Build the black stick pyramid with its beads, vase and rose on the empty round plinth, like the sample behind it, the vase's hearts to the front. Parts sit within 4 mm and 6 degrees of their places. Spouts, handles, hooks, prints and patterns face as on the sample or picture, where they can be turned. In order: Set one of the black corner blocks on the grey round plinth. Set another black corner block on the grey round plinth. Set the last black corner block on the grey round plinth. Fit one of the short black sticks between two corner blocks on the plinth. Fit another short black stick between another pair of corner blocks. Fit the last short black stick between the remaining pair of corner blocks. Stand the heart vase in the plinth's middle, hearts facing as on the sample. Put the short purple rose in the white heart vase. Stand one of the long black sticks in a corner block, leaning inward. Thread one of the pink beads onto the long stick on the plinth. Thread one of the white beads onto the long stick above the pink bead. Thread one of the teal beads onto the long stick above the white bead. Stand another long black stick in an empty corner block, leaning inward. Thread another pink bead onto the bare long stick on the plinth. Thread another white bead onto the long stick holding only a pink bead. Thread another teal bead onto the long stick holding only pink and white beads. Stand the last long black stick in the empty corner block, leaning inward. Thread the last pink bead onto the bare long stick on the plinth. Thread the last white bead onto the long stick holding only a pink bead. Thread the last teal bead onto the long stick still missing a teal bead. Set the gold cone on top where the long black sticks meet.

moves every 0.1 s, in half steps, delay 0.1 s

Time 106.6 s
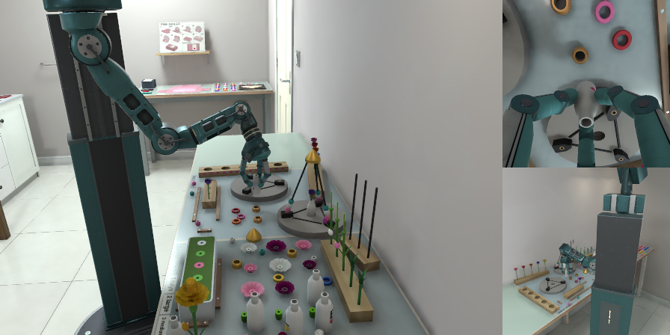C521 R503635561499600501433499574022t500481652i517510652m483510652e430591555

R511502597501510497500
R506506593502510499500
R503510583500510500500
R501514559500508500500
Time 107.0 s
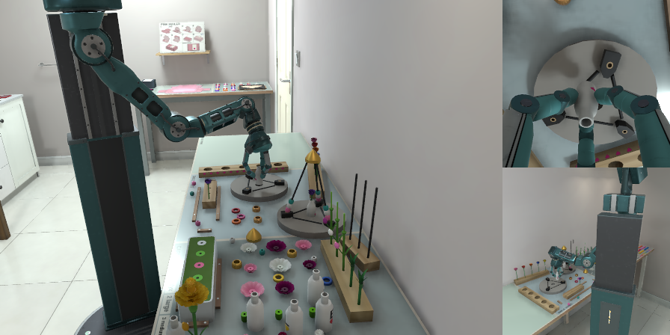C521 R506636582500600500439499579022t500481652i517510652m483510652e436584566

R501516534499504498500
R501510513
R499504503502500499500
hold
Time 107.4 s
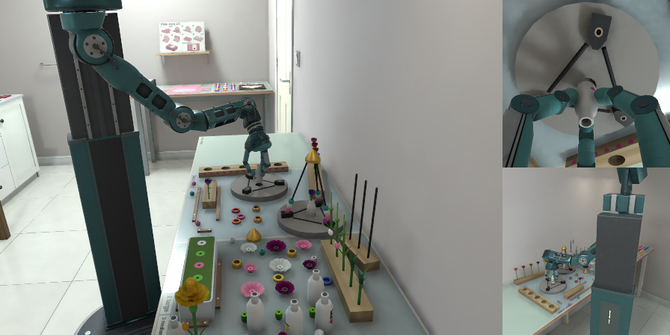C521 R506639591500600499442501581022t500481652i517510652m484510652e439580572

hold
hold
hold
R500500500500498500500
R500502500500496500500
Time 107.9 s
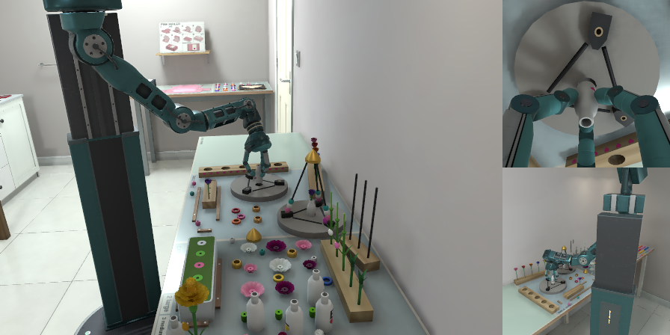C521 R506639591500600500442500581022t500481652i517510652m484510652e439580572

R498504501500496500500
R498504501500496500500
R500502500500496500500
R500502500500496500500
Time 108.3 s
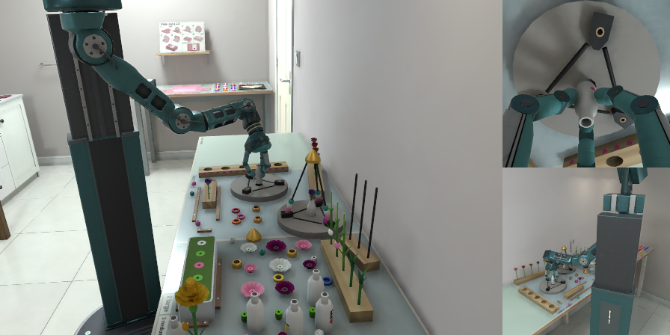C521 R506640591500600500440500580022t500481652i517510652m484510652e438581571

R500502500500496500500
R500504500500496500500
R500504500500496500500
R498504501500496500500
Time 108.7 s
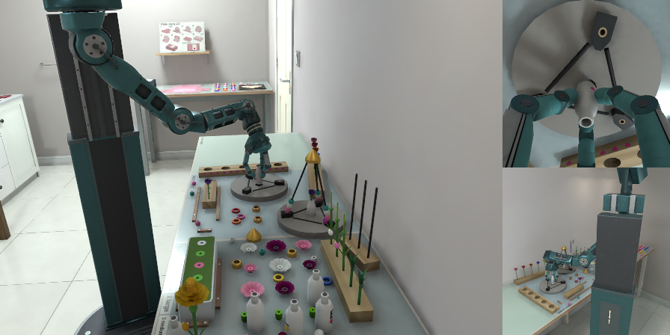C521 R506641591500600500437500578022t500481652i517510652m484510652e438581571

R499502503500496500500
R501504502
R500508500
R499510498
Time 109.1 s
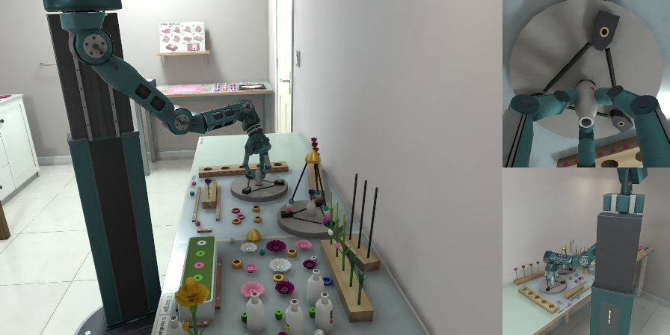C521 R506641592500600500435500576022t500481652i517510652m484510652e438581571

R499510498
R500510500
R500510500
R500508500
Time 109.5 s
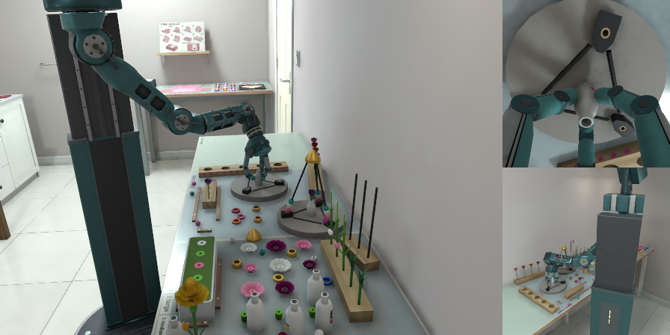C521 R506644591500600500435500576022t500481652i517510652m484510652e438581571

R500506500
hold
Rt500510495i488492493m512492494
hold
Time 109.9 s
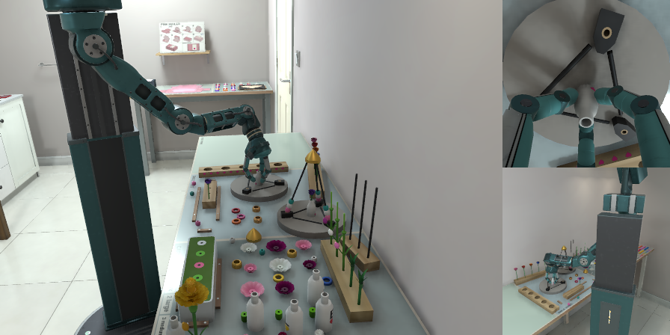C521 R506645592500600500435500576022t500481652i517510652m484510652e438581571

hold
R500500500t500505498i494496497m506496497
Rt500500501i500500501m501500500
Rt500499500i501500500m499500500
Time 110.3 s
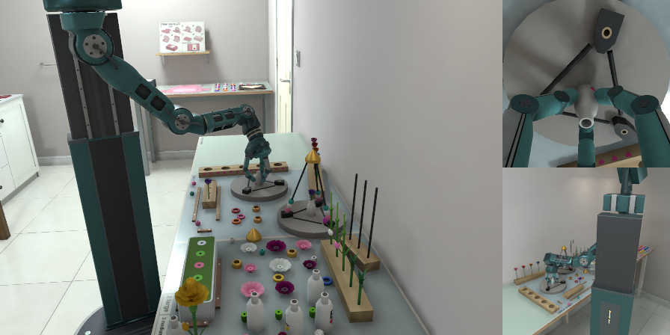C521 R506645592500600500435500576022t500481652i517510652m483510652e438581571

Rt500499500i501501500m499501500
Rt500498499i502501499m498501499
Rt500497500i502501500m498501500
Rt500495500i504502500m495503500
Rm496502500
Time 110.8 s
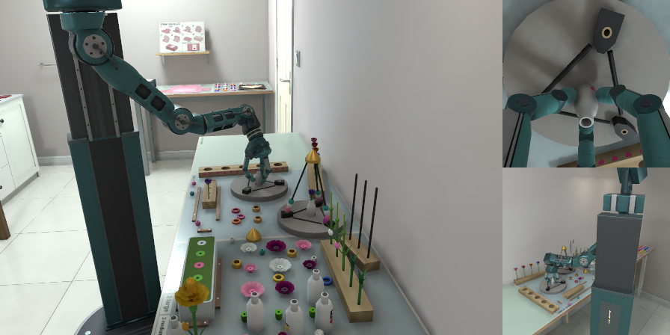C521 R506645592500600500435500576028t500478652i519511652m481511652e438581571

Rt500498500
hold
hold
hold
R500482500
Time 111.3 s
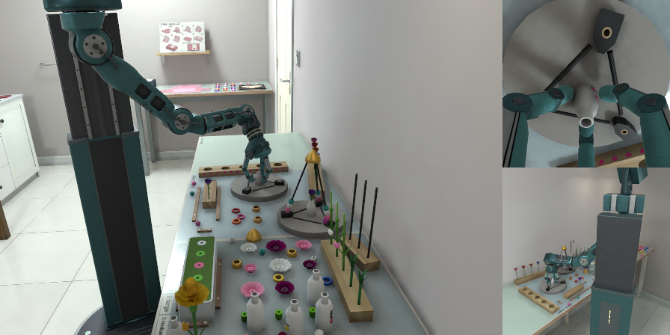C521 R506645592500600500435500576035t500474652i522513652m477513652e438581571

R500462500
R500444500
R494436497500498500500
R473444481500490500500
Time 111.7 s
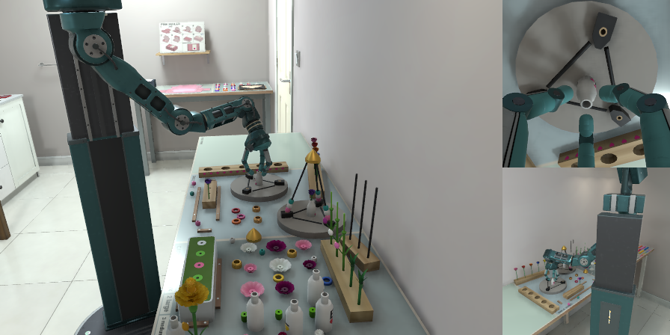C521 R506636592501600500435500576035t500474652i522513652m477513652e437581571

R446462461499484503500
R427472447499480503500
R419476442500478500500
R418480440500478500500
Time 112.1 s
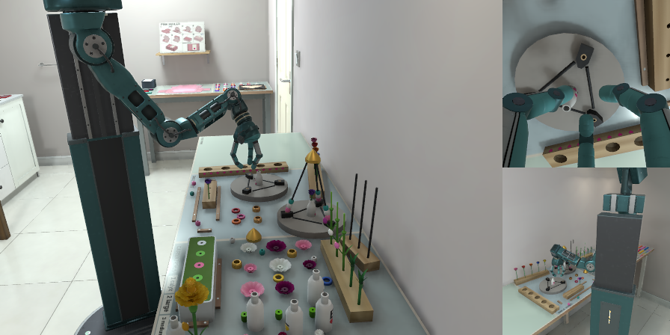C521 R494627583500600500426500567035t500474652i522513652m477513652e428590565

R418482440499478503500
R419482442499476503500
R418480443498478501500
R420482444500480500500
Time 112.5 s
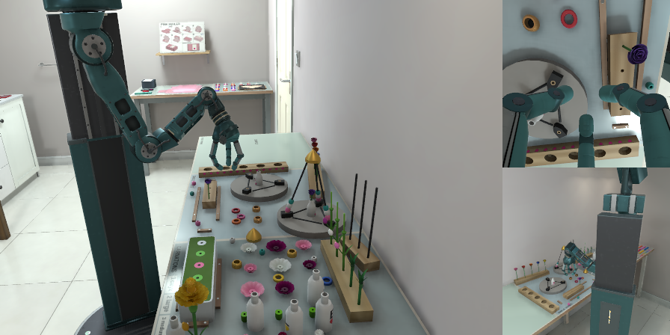C521 R476623570500600500416500554035t500474652i522513652m477513652e413599555

R427488447500480500500
R447500463498484501500
R468508479499490503500
R486508492
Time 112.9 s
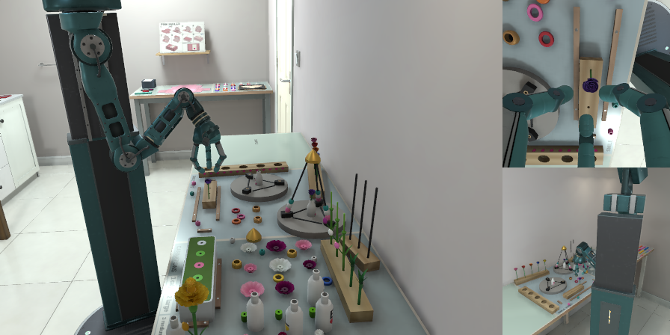C521 R462621561501600500409500542035t500474652i522513652m477513652e398603546

hold
R503500501500500500500
hold
R500502500
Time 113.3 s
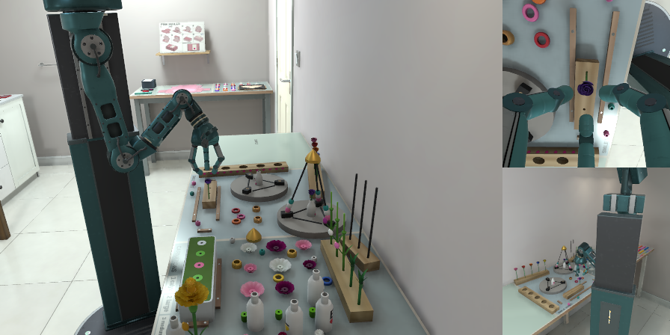C521 R461622560500600500409500541035t500474652i522513652m477513652e396603545

R499514498
R499528498
R499536498
R499536498
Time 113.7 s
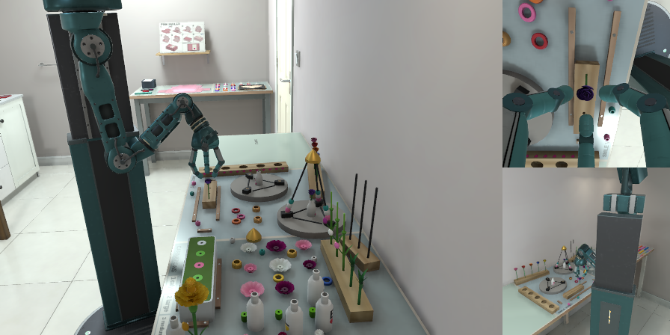C521 R461626560500600500409500541035t500474652i522513652m477513652e394604544

R499530498
R500520500
hold
hold
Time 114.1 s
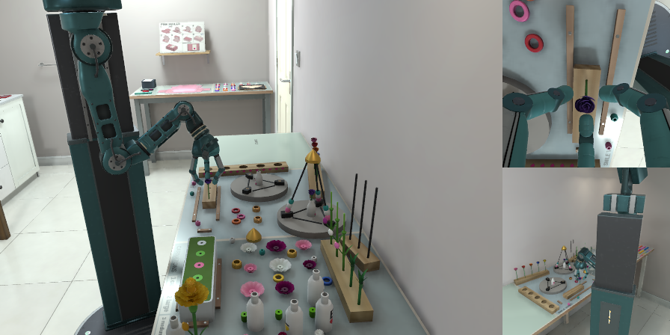C521 R461632560500600500409500541035t500474652i522513652m477513652e391604543

hold
Rt500505500i496498500m504498500
hold
Rt500505500i496498500
Rt500505500i496497500m504498500
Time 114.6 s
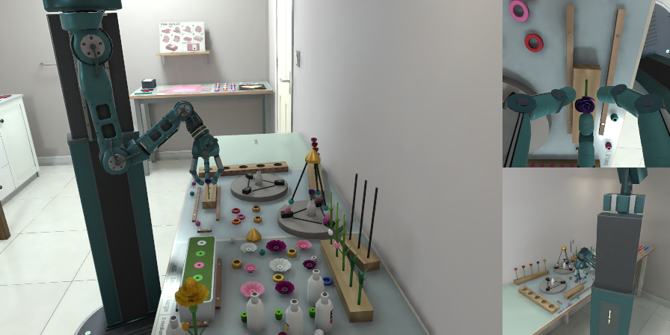C521 R461632560500600500409500541028t500478652i520511652m480512652e391604543

Rt500505500i496498500m504498500
Rt500505500i496497500m504498500
Rt500501499i498499499m501499499
Rt500503498i495497497m504498497
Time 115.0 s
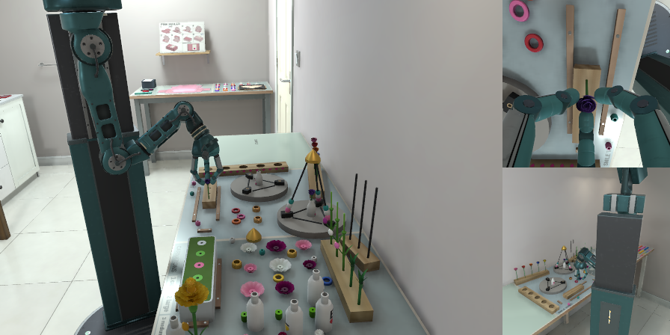C521 R461632560500600500409500541022t500482653i517510653m482510653e391604543

hold
Ri496498498m504498498
hold
hold
R500486500
